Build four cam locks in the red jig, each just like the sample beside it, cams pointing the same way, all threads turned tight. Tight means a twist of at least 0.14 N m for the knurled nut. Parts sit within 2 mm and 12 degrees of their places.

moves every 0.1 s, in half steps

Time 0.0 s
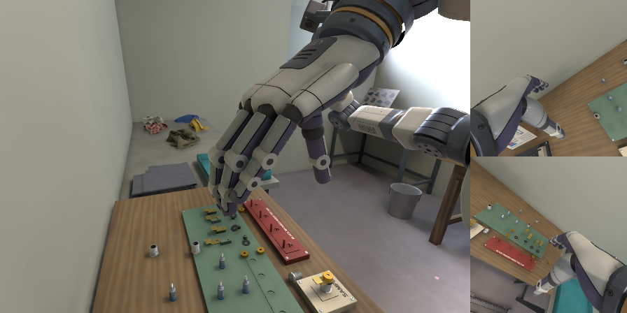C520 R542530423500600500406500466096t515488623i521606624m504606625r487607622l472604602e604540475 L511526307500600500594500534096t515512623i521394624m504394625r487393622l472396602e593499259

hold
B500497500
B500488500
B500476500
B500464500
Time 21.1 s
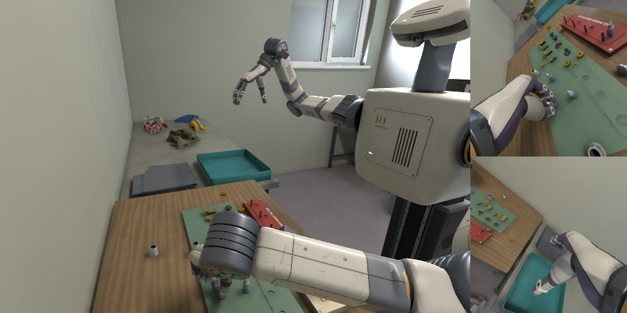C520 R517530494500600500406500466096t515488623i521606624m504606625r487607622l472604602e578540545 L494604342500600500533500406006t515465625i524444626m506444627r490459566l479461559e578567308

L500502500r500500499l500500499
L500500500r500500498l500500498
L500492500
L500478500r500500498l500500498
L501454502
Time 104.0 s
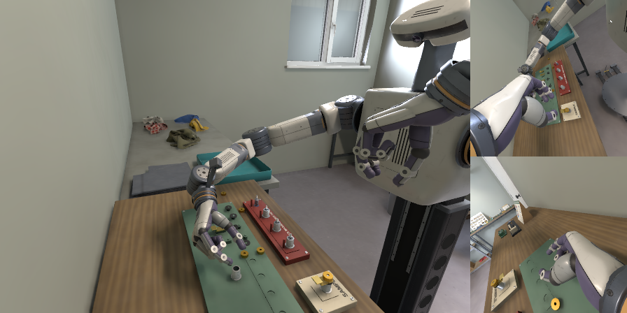C520 R501593356575546452445501416024t515520624i515575626m506543577r490540566l478539560e522564468 L563540342500600499554500416025t515473624i524433625m506433625r490460566l479461559e612549278

Rt500472500i505525500m498542547
Rt500475497i504520498m500555538
Ri503513497m501545517
Rt500493498i504507498m502526502
Ri504504499m501512499
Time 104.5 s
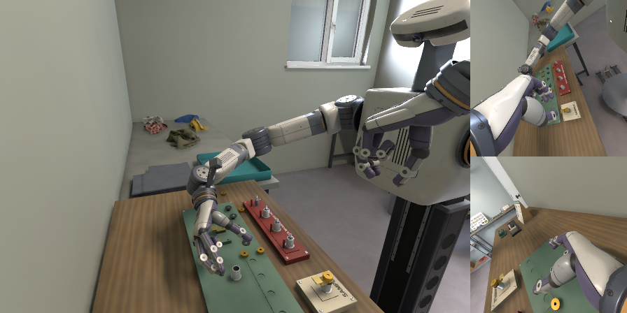C520 R501593356575546452445501416096t515489623i521603625m506600626r490540566l478539560e522564468 L563540342500600499554500416025t515473624i524433625m506433625r490460566l479461559e612549278

hold
hold
Rm500501500
R500498500499498504500t500516501i500488501m500488500
R500492500501492511500
R501490498502482523500t500514501i500487500m500488500e492476483
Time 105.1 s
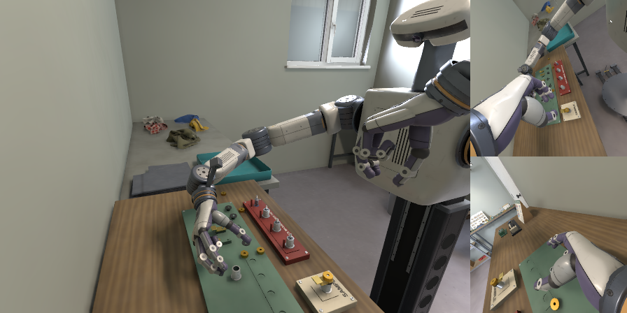C520 R501593356574548453447500415081t515500624i524595626m506597625r490540566l478539560e521564468 L563540342500600499554500416025t515473624i524433625m506433625r490460566l479461559e612549278

R503496497504472536500t500512500i500489500m500488500e489468472
R505504495506466547500t500514500i500488500m500488500
R505508495506462554500t500513500i500488500m500488500
R505508495507458556500t500511500i500488500m500488500
R505508495507458556500t500509500i500488500m500488500
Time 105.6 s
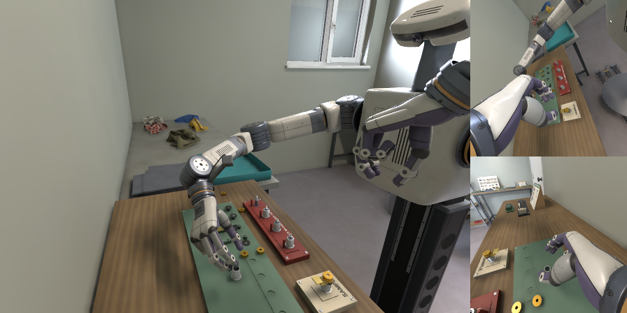C520 R501595356559577476477488403045t515518625i524578625m506579625r490540566l478539560e519556460 L563540342500600499554500416025t515473624i524433625m506433625r490460566l479461559e612549278

R507508496507460556500t500502500i500498500m500498500
R509508496505460555500t501512498i499494499m500494499r500500498l501500498e495468482
R509510498505460555500t500501499i500498499m500498499r501500500l501500500e494464486
R509512498505458555500t501511498i500492499m500492498r500500498l500500499
R509512498507464550500t500497501i501502501m500501501r500500501l500500501
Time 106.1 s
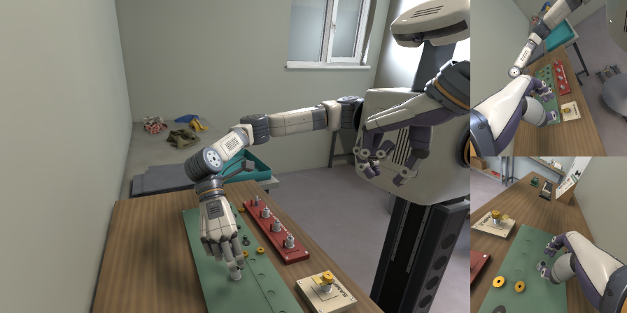C520 R502598356521598496517492402027t515527623i523569625m506570624r490540565l479539559e518549455 L563540342500600499554500416025t515473624i524433625m506433625r490460566l479461559e612549278

R507512498505470541500t500507499i500498500m500497500r500500499l500500499
R504516499503480526500t499494501i500502500m500501501r500500501l500500501
R502520501501490513500
R500524500
R500526500
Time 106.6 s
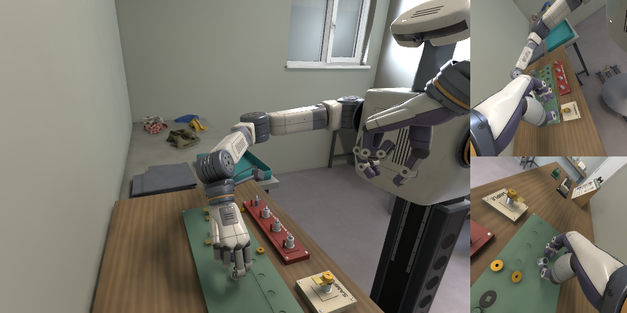C520 R502603356500600500533500406030t515524624i524569625m506569625r490540566l478539560e518548454 L563540342500600499554500416025t515473624i524433625m506433625r490460566l479461559e612549278

R500520500500500500500
hold
hold
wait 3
R501498498t500505500i500497500m500495500
hold
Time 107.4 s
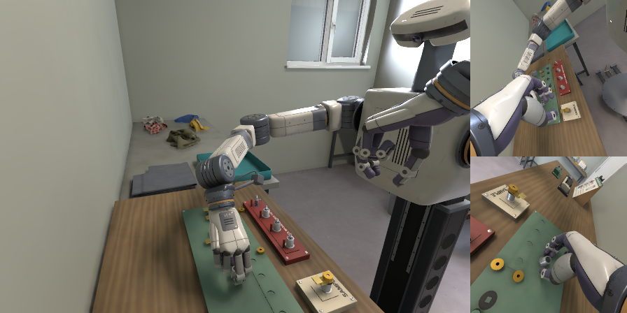C520 R502605356500600500533500406029t515525624i524569625m506568625r490540566l478539560e518549454 L563540342500600499554500416025t515473624i524433625m506433625r490460566l479461559e612549278

R501498498t500505500i500497500m500495500
Rt500504500i500497500m500495500
Rt500504500i500497500m500495500
Rt500504500i500497500m500495500
Rt500504500i500497500m500495500
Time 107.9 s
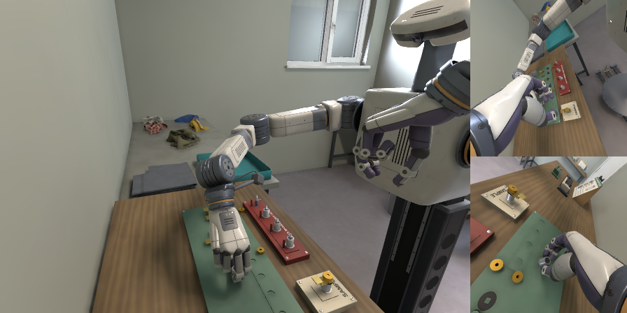C520 R502605355500600500533500406016t515531624i524564625m506560626r490540566l478539560e518549454 L563540342500600499554500416025t515473624i524433625m506433625r490460566l479461559e612549278

Rt500499500i500497501m500500499
Ri500496501
R500500500i500495500m500501499
R500490500i500493500
R500478500t500501500i500497500m500501501
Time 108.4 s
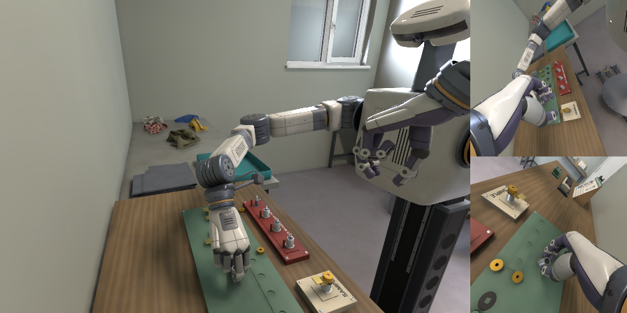C520 R502604355500600500533500406015t515530625i524559626m506560625r490540566l478539560e518549454 L563540342500600499554500416025t515473624i524433625m506433625r490460566l479461559e612549278

R500454500t501506499i499498499m500499500r500500499l500500499e496472501
R502436507t501507499r500500497l501500498e493460509
R507430533t501507498i499497498m500498499l501500497
R515444564t501505499r500500497
R523466591i500495499r500501498l500501498
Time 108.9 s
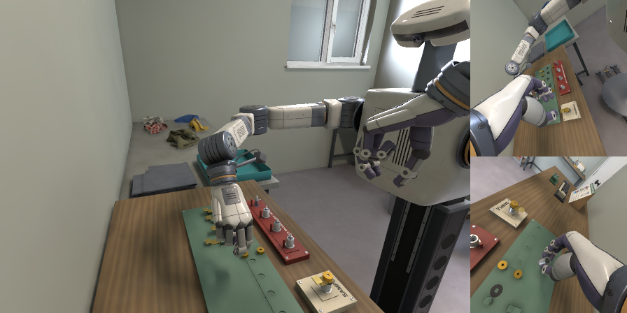C520 R503591361499600500533500406013t515532624i524559626m506560625r490540563l479539557e517541461 L563540341500600500554500416025t515473624i524433625m506433625r490460566l479461559e612550278

R525488604r500501498
R526500609e513492611
R526502609
R528500609
R528500609
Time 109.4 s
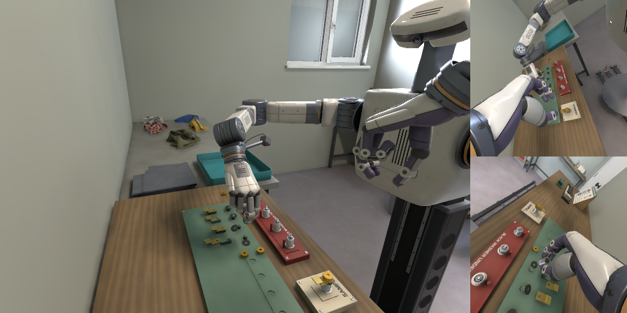C520 R510589388499600499533500406013t515532624i525558626m506560625r490541561l479540556e520540489 L563540342500600500554500416025t515473624i524433625m506433625r490460566l479461559e612550278

R528500609
R526502609e549496601
R527502607
R527500607
R525504598
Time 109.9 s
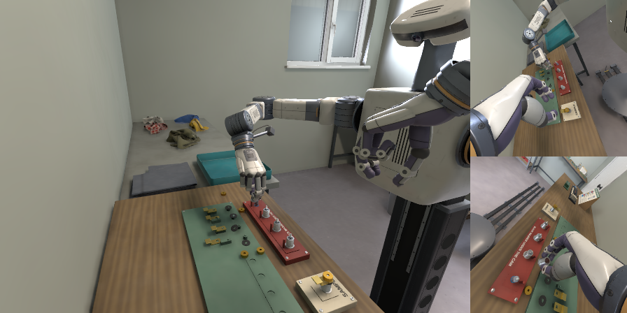C520 R517589416499600499533500406013t515532624i525558626m506560625r490541561l479540556e533540514 L563540342500600500555500416025t515473624i524433625m506433625r490460566l479461559e612549278

R521506583
R514514554
R505516526
R500514506
hold
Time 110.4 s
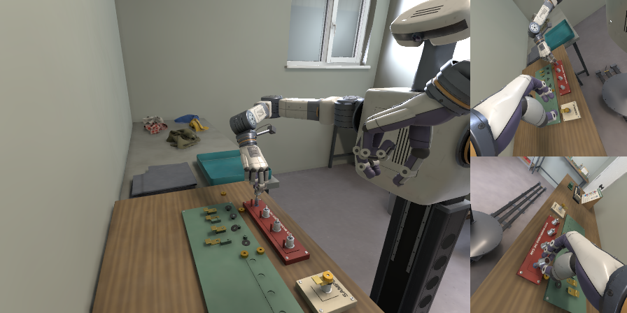C520 R520592428500600499533500406013t515532624i525558626m506560625r490541561l479540556e542540524 L563540342500600500554500416025t515473624i524433625m506433625r490460566l479461559e612549278

hold
hold
hold
R500510500495500503500
R500518500491500504500
R499522502
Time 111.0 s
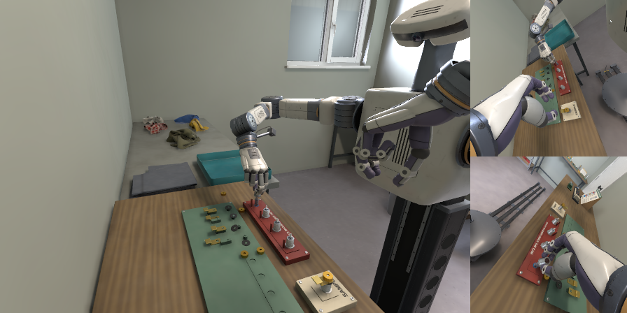C520 R520594428498600497533497406013t515532624i525558626m506560625r490541561l479540556e543541525 L563540342500600500554500416025t515473624i524433625m506433625r490460566l479461559e612549278

R500518500496504501500
R500514500498514501500
R502508501500520500500
R502504501500492500500
R500502500500466500500e480500482
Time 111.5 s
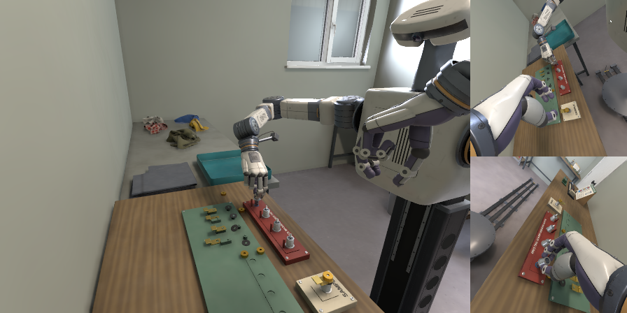C520 R520597428498600495528496404012t515532624i525558626m506560625r490541561l479540556e544542526 L563540342500600499554500416025t515473624i524433625m506433625r490460566l479461559e612549278

R499502498500488500500
R498502499500524500500
R502502501500510500500
R503502503500472500500
R498502499500478500500
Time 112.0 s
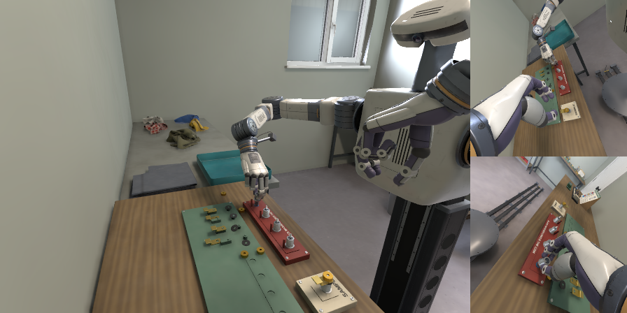C520 R520597428498600495537496407012t515532624i525558626m506560625r490541561l479540556e543542525 L564540342500600499554500416025t515473624i524433625m506433625r490460566l479461559e612549278

R497504497500506500500
R501502498500516500500
hold
hold
hold
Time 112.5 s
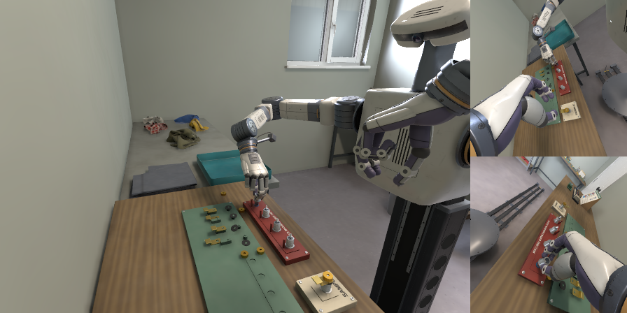C520 R520598428498600495533496406012t515532624i525558626m506560625r490541561l479540556e543542525 L563540342500600499554500416025t515473624i524433625m506433625r490460566l479461559e612549278

R498500499
hold
hold
hold
R498506499499500498500
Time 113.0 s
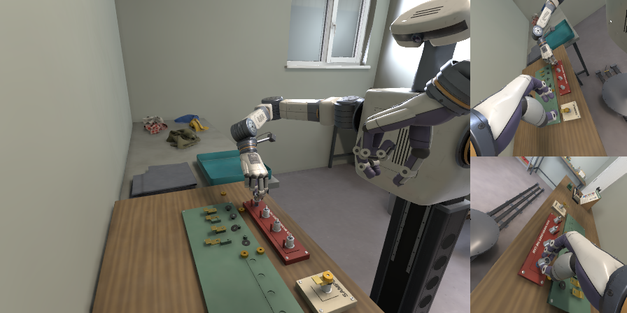C520 R520598428498600495533496406012t515532624i525558626m506560625r490541561l479540556e543542525 L563540342500600499554500416025t515473624i524433625m506433625r490460566l479461559e612549278

R498512501497500495500
R498518501497500495500
R500518500
R500516500
R500512500
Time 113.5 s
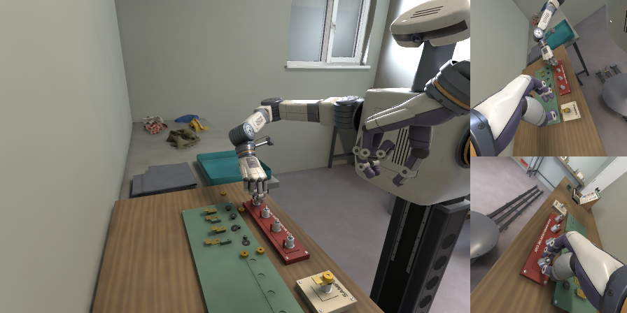C520 R519602428501600493533494406013t515532624i525558626m506560625r490541561l479540556e543544525 L563540342500600499554500416025t515473624i524433625m506433625r490460566l479461559e612549278

hold
hold
hold
Rt501503499i499498499
R500498500500502500500t501500500i500499500m500499500
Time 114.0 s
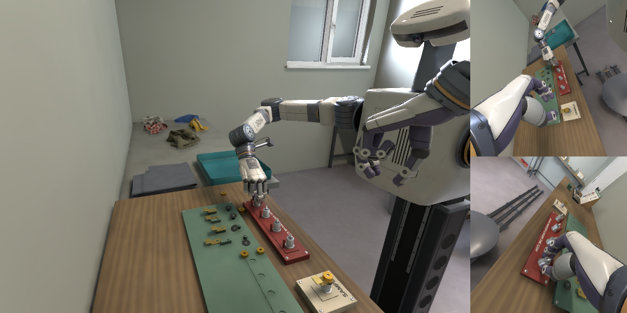C520 R519602428500600493533494406013t515531624i524559626m506560625r490541561l479540556e543544525 L563540342500600499554500416025t515473624i524433625m506433625r490460566l479461559e612549278

R500492500t500498500i500502500m500502500
R500482500500500500500t500496500i500504500m500505500
R500464500t500491500i501513499m500510500r500500501l500500501
R500450500t500493500i499511500r500500502l500500502e499478502
R500460500t500496500i499507500l500499503e501484502
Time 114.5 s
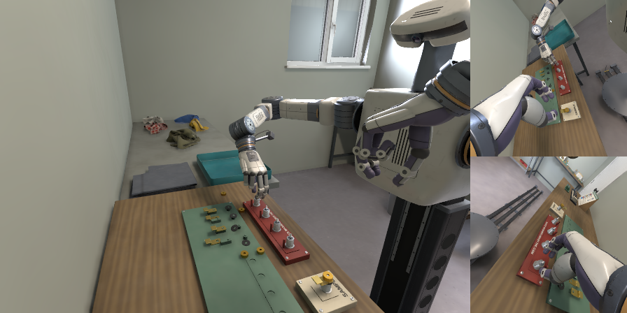C520 R519595428500600493533494406032t515523625i524570626m506569625r490541563l478540557e543542525 L563540342500600499554500416025t515473624i524433625m506433625r490460566l479461559e612550278

R500480500i499501500r500500502e500494500
R502496501t500501500r500500502e500498500
R500500500r500500502l500500501
hold
Rr500500501
hold
Rt500499500i500501500m500499500
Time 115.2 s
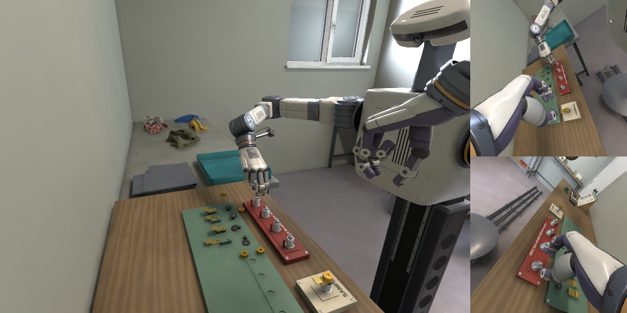C520 R519593428501600494533494406031t515524625i524570626m506570625r490541566l478539559e543540526 L563540342500600499554500416025t515473624i524433625m506433625r490460566l479461559e612549278

Rt500491502i499510502m499492496
Rt500479501i496523501m499477477
Rt500470499i493530498m500477462
Rt500473497i493524496m501486462
Rm501497476
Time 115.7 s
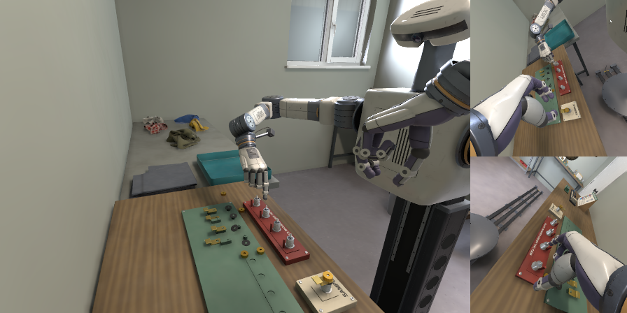C520 R519593428501600494533494406067t515492624i517603624m506545584r490541566l478539559e543541526 L563540342500600499554500416025t515473624i524433625m506433625r490460566l479461559e612549278

Rm500498490
Rm500499494
Rm500499496
hold
Rt500503501i499495502
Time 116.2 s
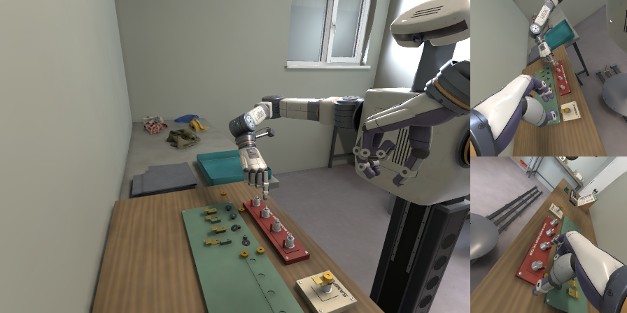C520 R519593428501600494533494406071t515488623i516605624m506543575r490541566l478539559e543541526 L563540342500600499554500416025t515473624i524433625m506433625r490460566l479461559e612549278

R497494497t500504501i499489502
R494486490t500504501
R481486472502500501500t500506501i500495500
R466492451t500506500i500497499
R451498430504498501500i500496500
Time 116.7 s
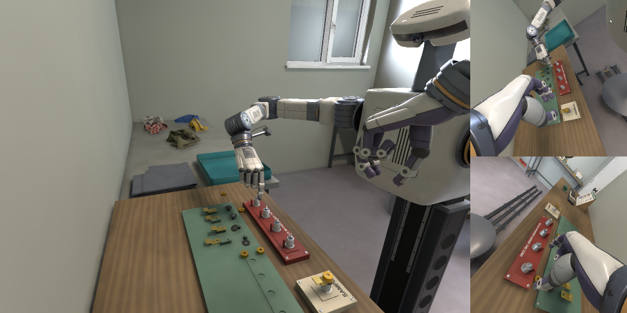C520 R515591421500600494533495406056t515497625i515593625m506543575r490541566l478539559e539541521 L563540342500600499554500416025t515473624i524433625m506433625r490460566l479461559e612549278

R443502420506498500500t500504500i500495500
R439504413t500505500i500494500e436498408
R439506415506500502500t500505500
R449526430t500504500i500495500
R466552451504500501500t500504500i500494500
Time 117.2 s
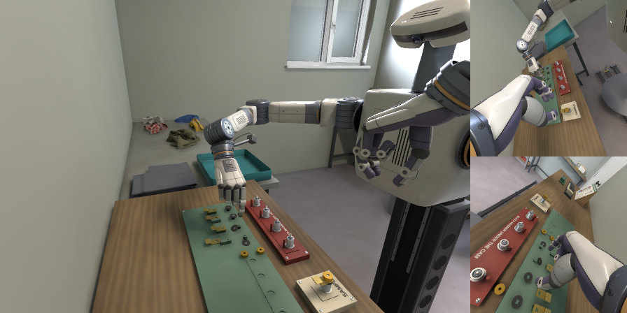C520 R501595401500600499534499406046t515503624i515585625m506543575r490541566l478539559e524541498 L563540342500600499554500416025t515473624i524433625m506433625r490460566l479461559e612550278

R482564474t500505500
R492554492i500495500
R498536499t500504500i500495500
R500524500t500504500i500495500
R500514500t500504500i500495500
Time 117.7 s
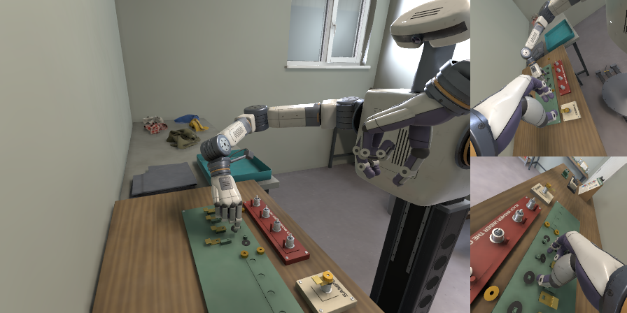C520 R499605399500600500534500406036t515510624i515577625m506543575r490541566l478539559e523547494 L563540342500600499554500416025t515473624i524433625m506433625r490460566l479461559e612550278

Rt500504500i500495500
Rt500504500i500495500
Rt500504500i500495500
Rt500505500i500495500
Rt500505500i500495500
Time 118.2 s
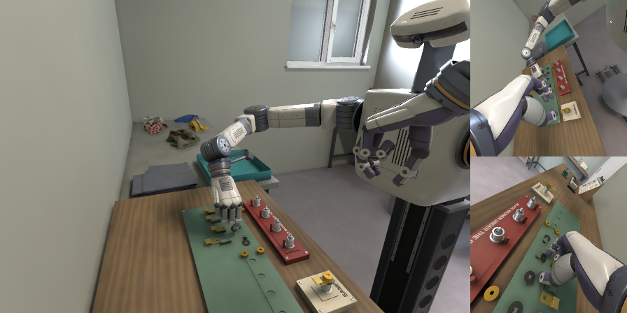C520 R499606399500600500534500406026t515516624i515570625m506543575r490541566l478539559e523548494 L563540342500600499554500416025t515473624i524433625m506433625r490460566l479461559e612550278

Rt500505500i500495500
Rt500505500i500495500
Rt500505500i500495500
Rt500505500i500495500
Rt500505500i500495500
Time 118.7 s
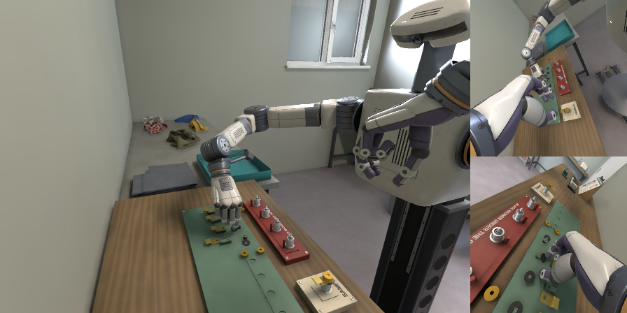C520 R499606399500600500534500406015t515523625i516563626m506543575r490541566l478539559e523547494 L563540342500600499554500416025t515473624i524433625m506433625r490460566l479461559e612550278

Rt500505500i500495500
Rt500505500i501494500
Rt500505500i501494500
Rt500505500i501494500
R500500500500502500500t500505500i501494500
